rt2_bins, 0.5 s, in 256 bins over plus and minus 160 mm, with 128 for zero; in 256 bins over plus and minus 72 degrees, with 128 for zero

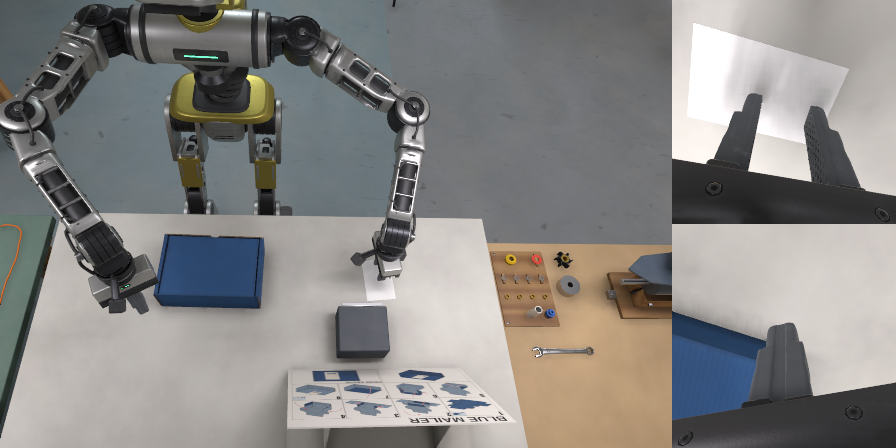R 617 -104 186, 23 13 -97, 48 -88 0, 0. L 463 439 28, 0 0 -100, -99 -14 0, 34. Base. Camera 944 202 1176, -47 10 -88, 3 100 9

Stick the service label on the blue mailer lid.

0 128 128 128 128 128 128 255 129 126 115 128 128 124 176 128 128 128
